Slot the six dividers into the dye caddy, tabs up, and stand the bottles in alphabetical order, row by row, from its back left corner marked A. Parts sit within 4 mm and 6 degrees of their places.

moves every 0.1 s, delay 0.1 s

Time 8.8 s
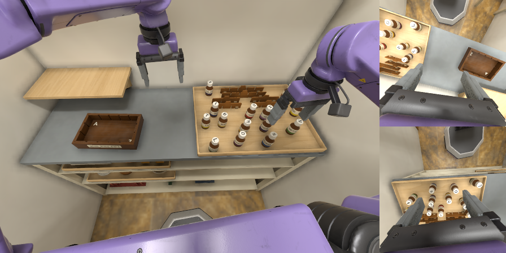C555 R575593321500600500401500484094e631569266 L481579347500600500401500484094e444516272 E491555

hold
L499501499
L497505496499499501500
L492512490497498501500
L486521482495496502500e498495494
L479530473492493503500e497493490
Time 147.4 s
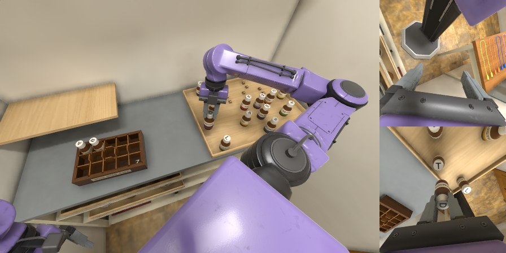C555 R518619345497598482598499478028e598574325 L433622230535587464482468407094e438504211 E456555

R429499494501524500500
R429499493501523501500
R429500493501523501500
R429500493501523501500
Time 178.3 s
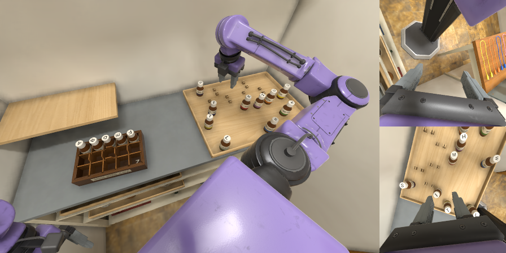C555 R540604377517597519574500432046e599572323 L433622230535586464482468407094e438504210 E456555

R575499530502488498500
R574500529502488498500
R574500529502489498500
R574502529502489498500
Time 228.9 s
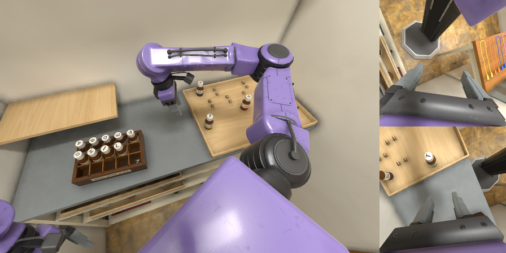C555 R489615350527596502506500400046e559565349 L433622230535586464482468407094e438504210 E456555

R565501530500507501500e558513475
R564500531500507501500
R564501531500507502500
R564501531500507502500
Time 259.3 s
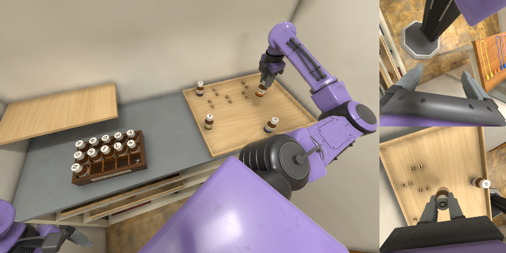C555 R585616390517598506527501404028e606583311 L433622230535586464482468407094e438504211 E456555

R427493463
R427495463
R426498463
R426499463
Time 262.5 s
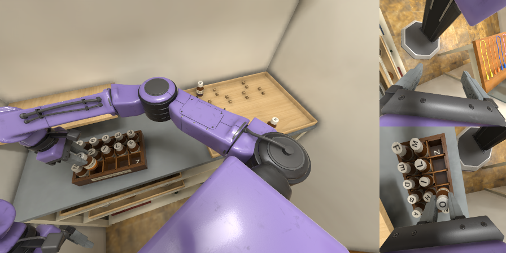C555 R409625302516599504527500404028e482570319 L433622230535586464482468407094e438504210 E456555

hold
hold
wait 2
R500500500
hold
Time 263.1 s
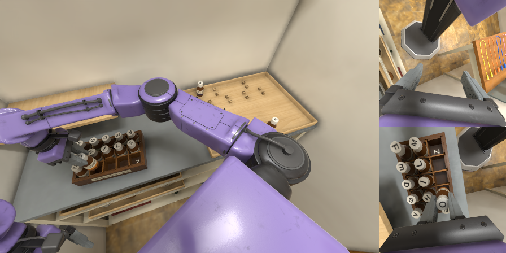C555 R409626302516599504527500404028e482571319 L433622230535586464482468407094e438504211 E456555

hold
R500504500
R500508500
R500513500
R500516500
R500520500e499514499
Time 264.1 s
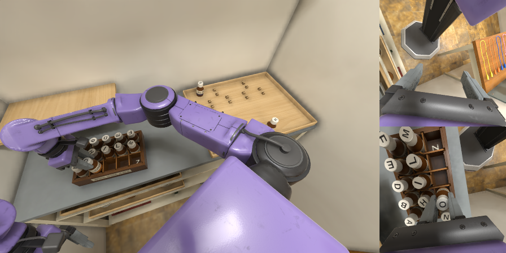C555 R409636302516599504527500404028e481577319 L433622230535586464482468407094e438504211 E456555

R500513499
R500507500
hold
hold
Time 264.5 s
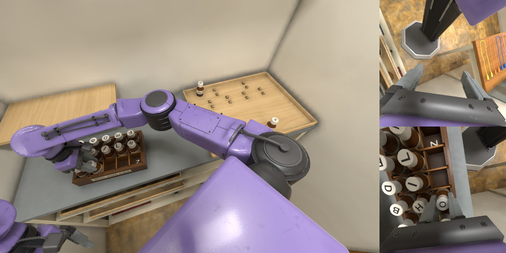C555 R409641302516599505527500404028e481579318 L433622230535586464482468407094e438504211 E456555

R500501500500500500510
R500501500500500500509
hold
hold
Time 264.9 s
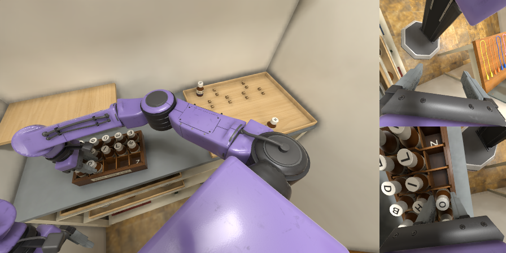C555 R409642302516599505527500404037e481579318 L433622230535586464482468407094e438504211 E456555

R501498500
R501486500e500494502
R503473503e502487506
R513466515e512483519
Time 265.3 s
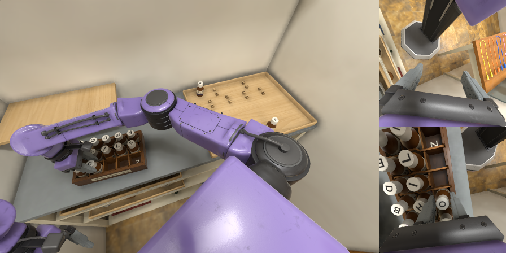C555 R409639302516599505527500404037e482579319 L433622230535586464482468407094e438504211 E456555

R527468530e525483534
R539476542e538487543
R545484549500500499509e543491543
R547491551e547495540
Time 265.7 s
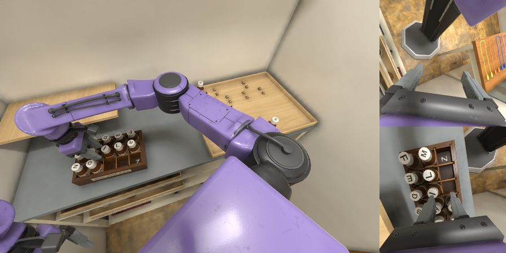C555 R418629312515599505527501404037e489573328 L433622230535586464482468407094e438504211 E456555

R548494551e549497536
R548496551e551500532
R548497551e550499527
R548498552e551501523
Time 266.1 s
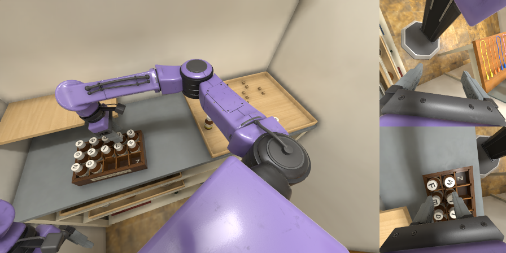C555 R434627330516599505527501404046e506572342 L433622230535586464482468407094e438504211 E456555

R548498552e550502519
R548499552e550505516
R548500552e548504512
R548501551e547503507
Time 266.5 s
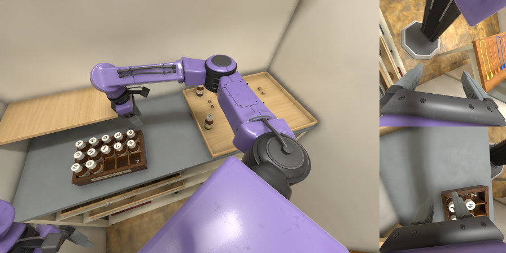C555 R450626347516599505527501404046e523572349 L433622230535586464482468407094e438504210 E456555

R548500551e543503505
R548500551e541503503
R548500551e538503501
R547500552e535503499
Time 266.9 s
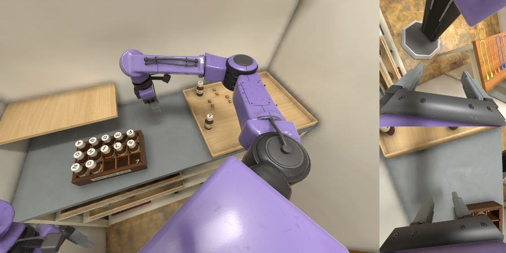C555 R467626365516599505527500404046e539574351 L433621230535586464482468407094e438504210 E456555

R547500551e534504497
R547500551e529503497
R548501551e527503496
R548502551e522505496
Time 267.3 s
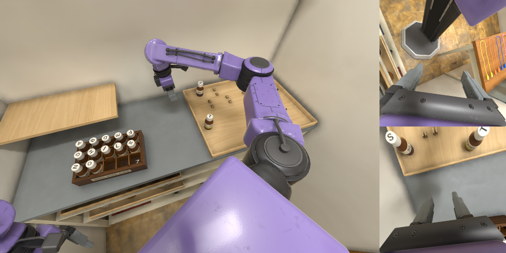C555 R483626383516599505527500404046e551575351 L433622230535586464482468407094e438504211 E456555

R548501551
R547502551
R546503551500500500500
R545504550
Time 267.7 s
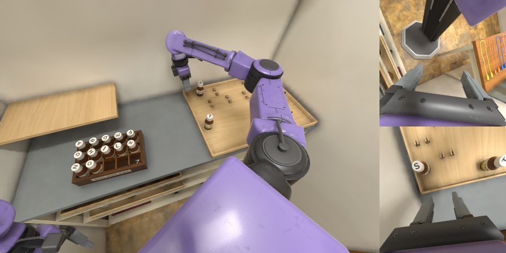C555 R497627398517599505527500404046e558576349 L433622230535586464482468407094e438504211 E456555

R543506547e499505500
R535509538
R526512528
R514512516
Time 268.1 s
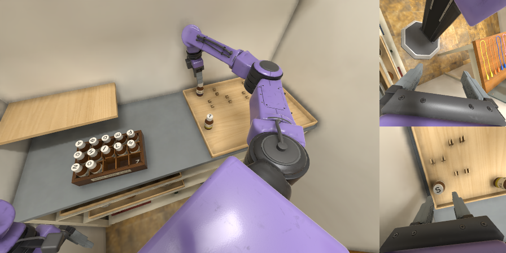C555 R513629416516599504527499404046e558577349 L433622230535586464482468407094e438504210 E456555

R505510507
hold
R499502500
hold
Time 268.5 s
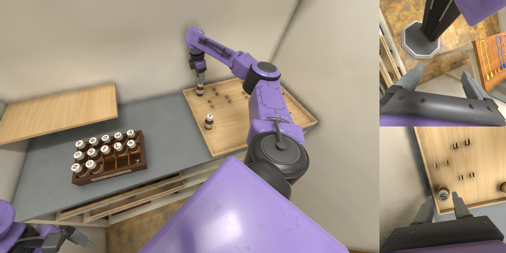C555 R516632419517599504527500404046e557578349 L433622230535586464482468407094e438504210 E456555

hold
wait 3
R501508500
R502516499
R502523499
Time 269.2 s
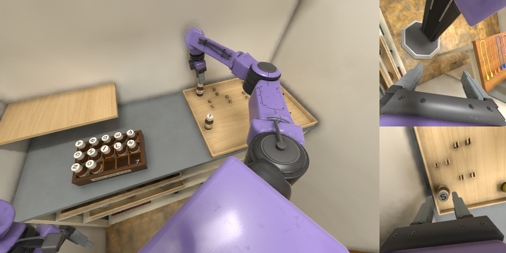C555 R516634419517599505527500404046e557578349 L433622230535586464482468407094e438504211 E456555

R501524500
R500520500
R500513500
R500507499
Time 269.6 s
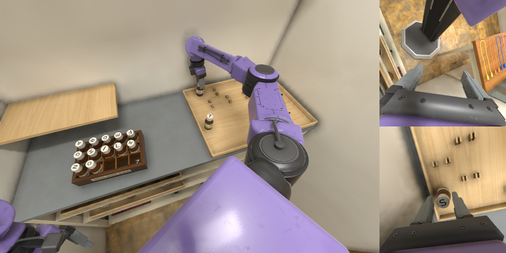C555 R516641419517599504527500404046e557580349 L433622230535586464482468407094e438504210 E456555

hold
hold
R500500500500500500460
R500500500500500500460
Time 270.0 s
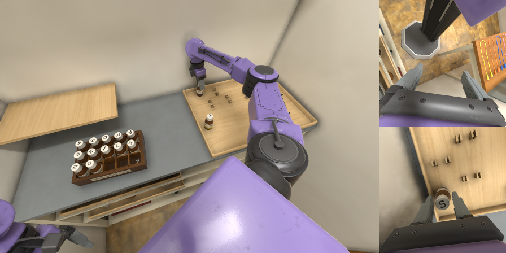C555 R516643419517599505527500404046e557581349 L433622230535586464482468407094e438504210 E456555

R500500500500500500460
R500500500500500500490
R500500500500500500490
R500500500500500500490
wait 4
R499485500
R498470498
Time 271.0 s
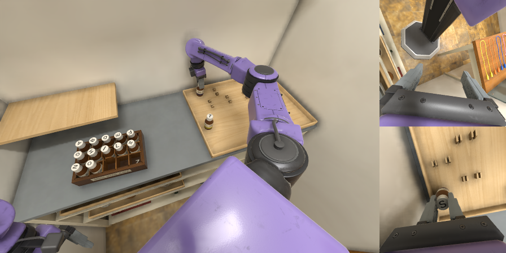C555 R516643419517599505527500404028e557581349 L433622230535586464482468407094e438504210 E456555

R492454491e505488500
R485448481e506486500
R475451470e506487499
R467459460e503488500
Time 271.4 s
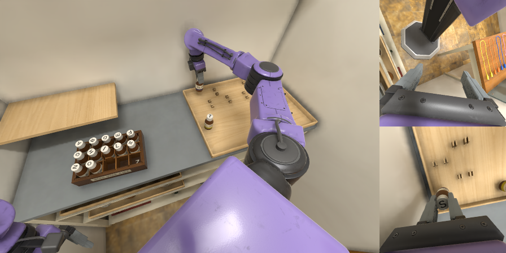C555 R514630416516599505527500404028e559577349 L433622230535586464482468407094e438504210 E456555

R461470453e499491501
R457477450
R456484448
R455488446
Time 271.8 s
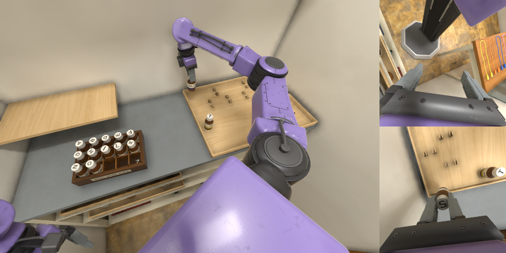C555 R502618402517598506527501404028e560574349 L433622230535586464482468407094e438504210 E456555

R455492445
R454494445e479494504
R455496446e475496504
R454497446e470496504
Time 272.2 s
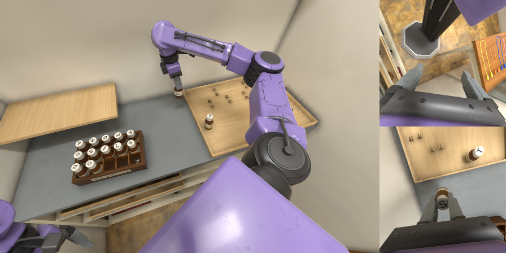C555 R488615386517598505527501404028e555570350 L433622230535586464482468407094e438504210 E456555

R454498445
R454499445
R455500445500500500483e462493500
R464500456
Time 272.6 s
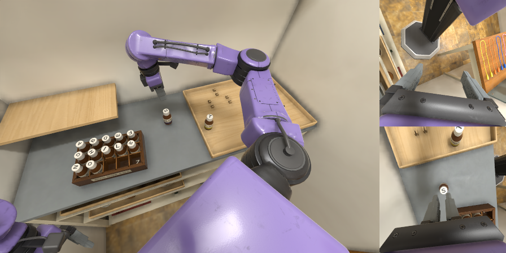C555 R471614365517598505527500404018e544569351 L433622230535586464482468407094e438504211 E456555

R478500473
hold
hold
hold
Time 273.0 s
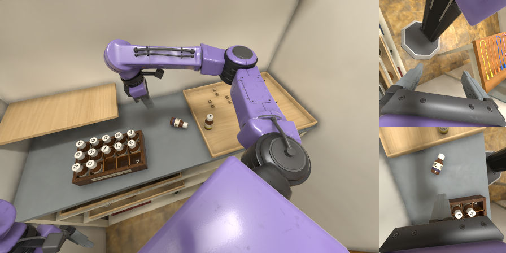C555 R461614354517598505527501404000e536567351 L434622230535586464482468407094e438504211 E456555

R510493502500502502540
R520487503499504505540
R530486505498507510540
R536490507497510514513
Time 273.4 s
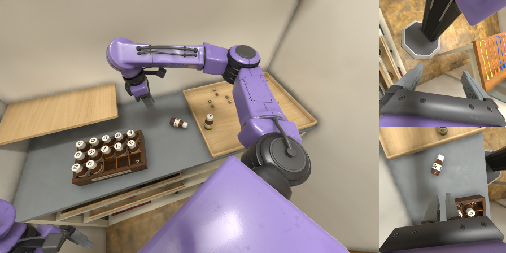C555 R464613354515599505525501403034e540566351 L434622230535586464482468407094e438504211 E456555

R539495508496512517500
R538499508497513518500
R536504507497513518500
R534509506498513518500
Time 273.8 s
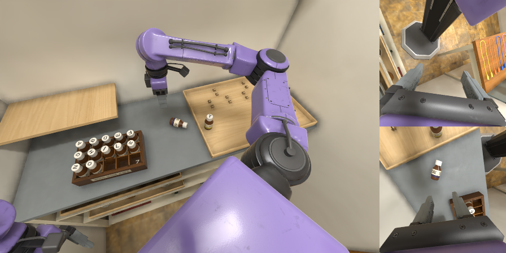C555 R475610356499600501514501401047e561569348 L433622230535586464482468407094e437504211 E456555

R531516506499513518500
R527523506500513519500
R522530505501513519500
R517534504502513518500
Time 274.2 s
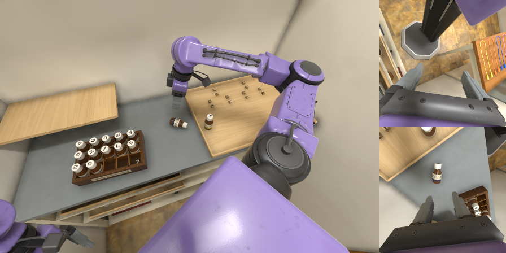C555 R486614358477597501499500400047e582572339 L433622230535586464482468407094e438504211 E456555

R512536503502513518500
R508537502503513518500
R505539502504513518500
R504539502504513517500e516495479
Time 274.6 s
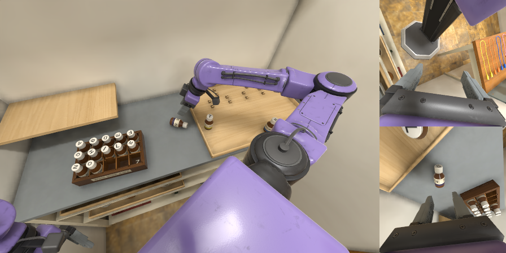C555 R492627360455589509481500402047e596572327 L433622230535586464482468407094e438504211 E456555

R503538501503509514500
R502533499502506509500
R500525499
R499516500
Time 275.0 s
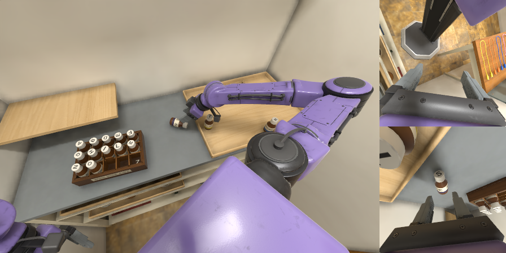C555 R493640361442580518469500405047e600571322 L433622230535586464482468407094e438504211 E456555

R499509500
R500504500
hold
hold
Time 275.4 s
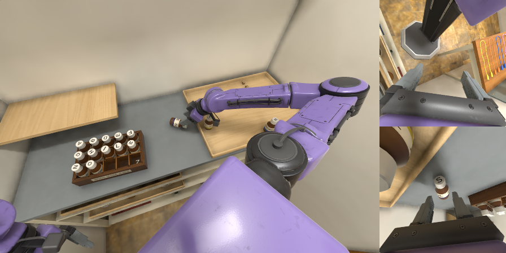C555 R493644360442579519468500405047e599572323 L433622230535586464482468407094e438504211 E456555

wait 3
R499510500
R499521500
R499529500501500500500
R500531500
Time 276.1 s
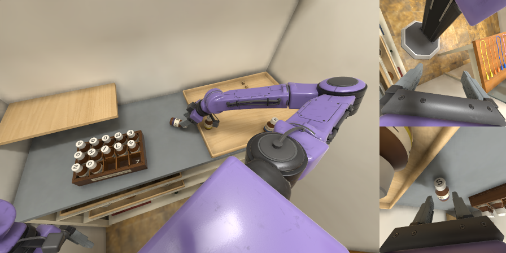C555 R493647361442579519468500405047e598572324 L433622230535586464482468407094e438504211 E456555

R500525499
R500517499
R500509500
hold
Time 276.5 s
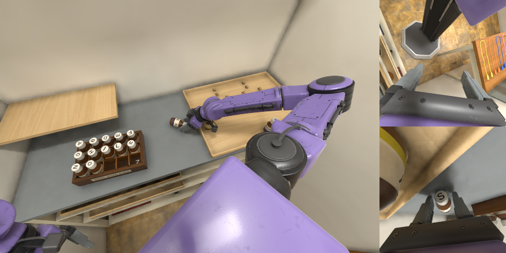C555 R493656360442579520468501405047e596574327 L433622230535586464482468407094e438504211 E456555

hold
R500500500500500500460
R500500499500500500460
R500500499500500500470
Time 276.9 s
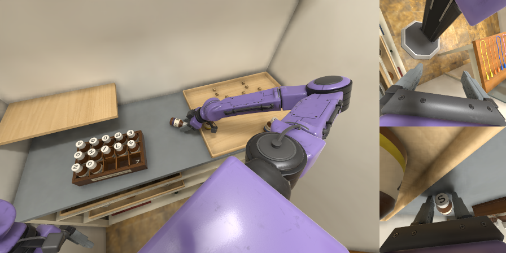C555 R493657361442579520468501405030e596574327 L433622230535586464482468407094e438504211 E456555

hold
hold
hold
R500486500
R500471500
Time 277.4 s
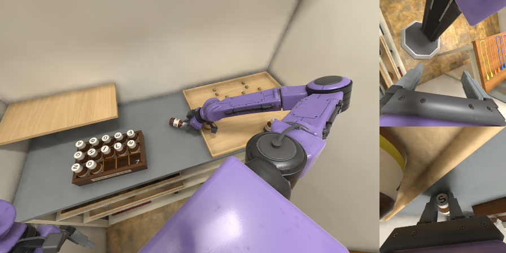C555 R493657360442579520468500405028e596574327 L433622230535586464482468407094e438504211 E456555

R500452500
R499442499500499500500
R493438495498494496500
R486441489497486491500
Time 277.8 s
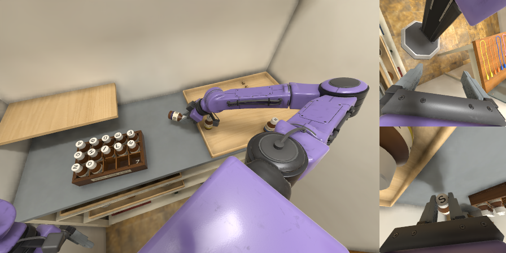C555 R493641360442579520468501405028e599572323 L433622230535586464482468407094e438504211 E456555

R479451483497477486500
R475462479497471483500
R472471477499468481500
R471477476500468479500
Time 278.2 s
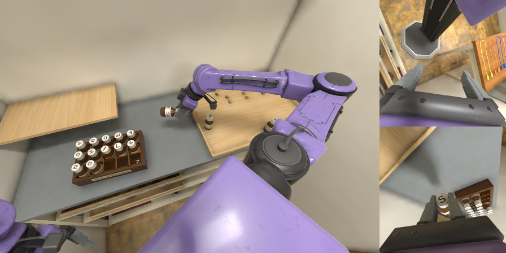C555 R487627356451587506489501401028e595573328 L433622230535586464482468407094e438504211 E456555

R470482475503468479500
R469485475505467479500e434500540
R469488475507467480500e431499532
R468490475509467481500
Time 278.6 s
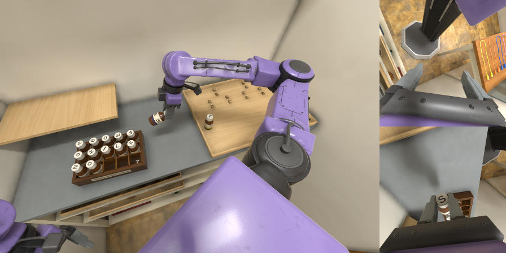C555 R476619346478597493533500406028e575573343 L433622230535586464482468407094e438504211 E456555

R468491476511468482500
R468492476512468483500
R468493476514468485500
R467495476515468486500e435486500
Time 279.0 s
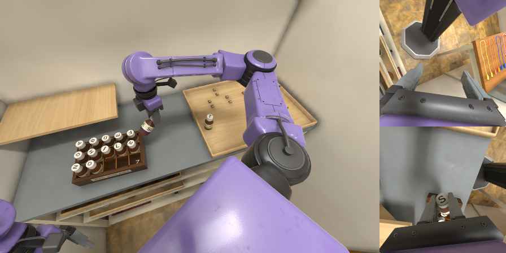C555 R467617339499600499563500422028e550570350 L433622230535586464482468407094e438504211 E456555

R467496476516468488500e438489495
R467496477517468489500e439491490
R466497477519468491500
R466497477520468493500
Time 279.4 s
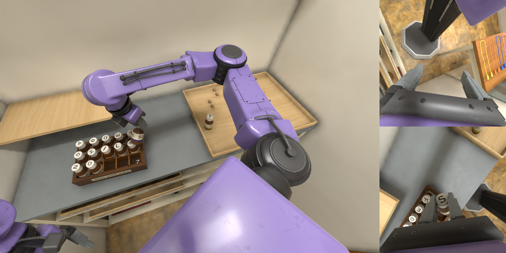C555 R454615330512597523590500456028e528566349 L433622230535586464482468407094e438504211 E456555

R465498476520468495500
R465498476520468497500e459503483
R464498476520468499500e462507482
R464498476521468501500e468505483
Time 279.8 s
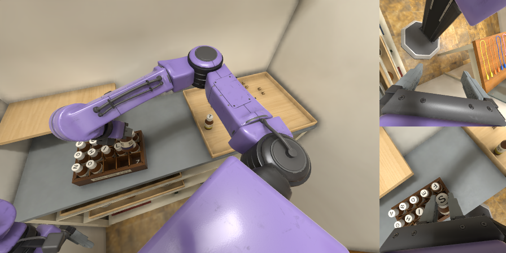C555 R442615322504587549600500493028e511564344 L433622230535586464482468407094e438504211 E456555

R464499476521468503500e473509485
R463501476520468505500e478517487
R462508474518469506500e481529489
R462516474515473507500e483536488 Le501501499
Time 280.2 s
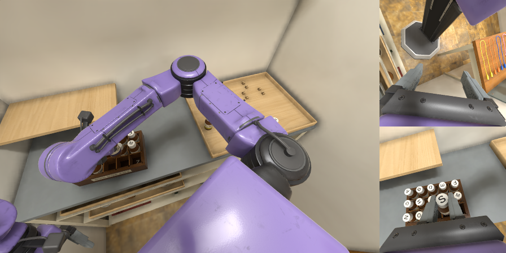C555 R429615314479572566595500530028e500567338 L433622230535586464482468407094e438504211 E456555

R471523479511481505500e487533490
R483527487506489504500e493527493
R493523494e498518497
R498515499e501510500
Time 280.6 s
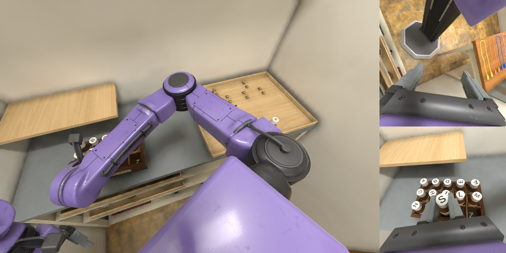C555 R420622307461562568587500550028e495577334 L433622230535586464482468407094e438504211 E456555

R500509500e501506500
hold
hold
hold
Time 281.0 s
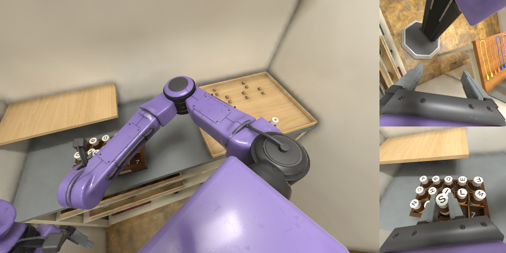C555 R419625307460562568586500551028e495580333 L433622230535586464482468407094e438504211 E456555

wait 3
R500503500
R500508500500499499500
R500513499
R500516499
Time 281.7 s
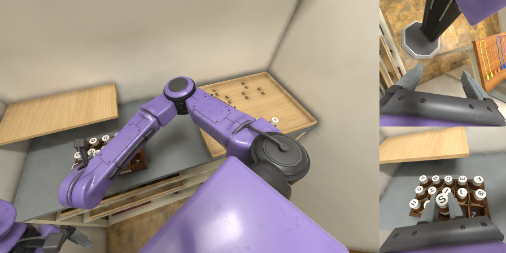C555 R419626307460562568586500551028e495581334 L433622230535586464482468407094e438504211 E456555

R500519500e500511498
R500522500e500512498
R501523500e500514497
R501523500e500513497
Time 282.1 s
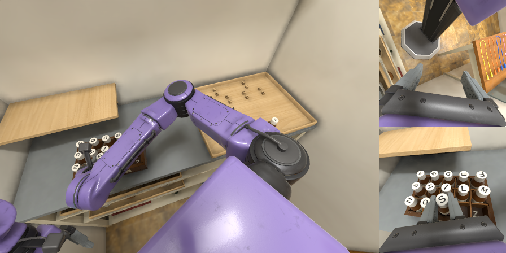C555 R419633307460562567586500551028e495584333 L433622230535586464482468407094e438504211 E456555

R500519500
R500514500
hold
hold
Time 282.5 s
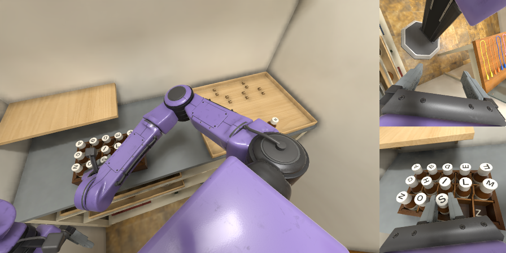C555 R419640307460562567586500551028e495587332 L433622230535586464482468407094e438504211 E456555

R501503500500500500500
hold
hold
hold
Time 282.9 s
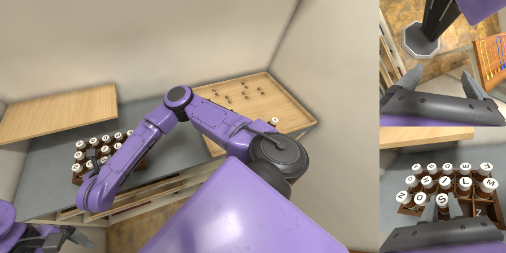C555 R419640307460561568586500551028e495587332 L433622230535586464482468407094e438504211 E456555

R500503500499500499510
R500503500499500499509
hold
hold
